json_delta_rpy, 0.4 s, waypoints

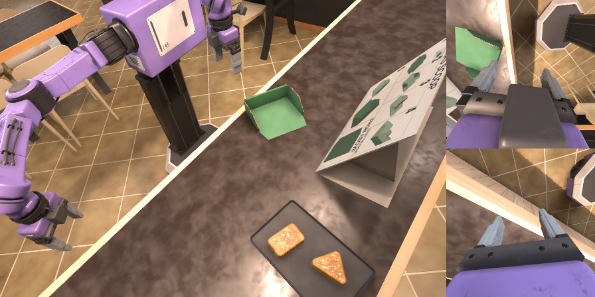R 409 -700 72, 1 0 -100, -65 76 -1, 74. L 420 -43 173, 0 0 -100, -96 27 0, 94. Base. Camera 925 -562 647, -48 39 -78, 76 63 -15

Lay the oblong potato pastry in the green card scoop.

{"right": {"position": {"x": 5.3, "y": 2.2, "z": -0.4}, "rotation": {"roll": -0.1, "pitch": 0.3, "yaw": 0.0}}, "left": {"position": {"x": 3.7, "y": 2.7, "z": -1.7}, "rotation": {"roll": -0.1, "pitch": 0.3, "yaw": 0.0}}, "base": {"forward": 53.0, "left": 4.4, "turn_left": 9.5}}
